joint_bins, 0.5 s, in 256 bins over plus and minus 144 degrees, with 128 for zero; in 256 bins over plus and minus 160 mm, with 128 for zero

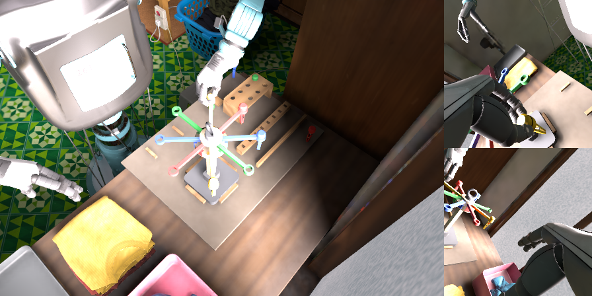R joints 58 86 -33 124 101 -50 -3, 446 -283 353, 26 22 -94, 72 61 34, 96, tips 15 -12 123, 21 106 124, 4 106 125. L joints 89 58 -73 114 110 -69 -32, 415 168 263, 0 -1 -100, -8 100 -1, 14, tips 16 -30 125, 21 -61 125, 4 -59 124. Torso joints 321. Base. Camera 879 -238 991, -37 37 -85, 68 73 2

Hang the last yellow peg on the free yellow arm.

128 129 128 128 128 128 128 255 128 128 128 128 128 128 128 128 128 129 128 128 129 128 128 130 1 128 128 128 128 128 128 128 128 128 128 128 128 128
